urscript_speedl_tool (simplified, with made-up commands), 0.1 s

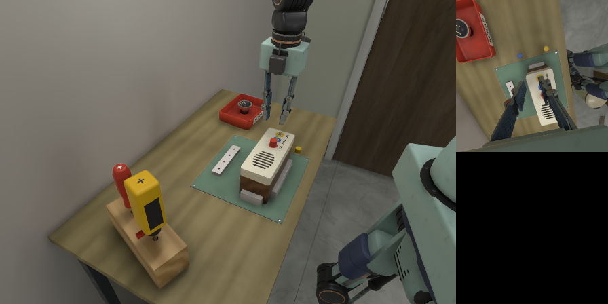R 132 379 618, 1 100 -1, 88 -1 -47, 33. Camera 525, 1 64 77, 100 -2 0

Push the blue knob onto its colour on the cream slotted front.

speedl(in_tool([0.166, -0.070, 0.139, 0.00, 0.00, 0.00]), a=5)
rq_move(194)
